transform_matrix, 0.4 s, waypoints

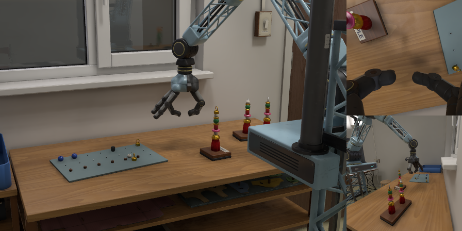R 730 172 150, 0 1 -100, 31 95 0, 27, tips 0 -27 158, 30 119 162, 0 24 160, -30 124 157. Base. Camera -875 940 629, 88 -39 -26, -41 -91 0
matrix: -0.951 0.308 -0.004 0.730 0.308 0.951 0.006 0.172 0.006 0.004 -1.000 0.150; gripper: 0.027; thumb: 0.000 -0.027 0.158; index: 0.030 0.119 0.162; middle: 0.000 0.024 0.160; ring: -0.030 0.124 0.157
base: 0.000 0.000 0.000

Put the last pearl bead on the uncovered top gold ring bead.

matrix: -0.997 0.080 -0.001 0.718 0.080 0.997 0.001 0.317 0.001 0.001 -1.000 0.115; index: 0.030 0.121 0.160; ring: -0.030 0.125 0.157
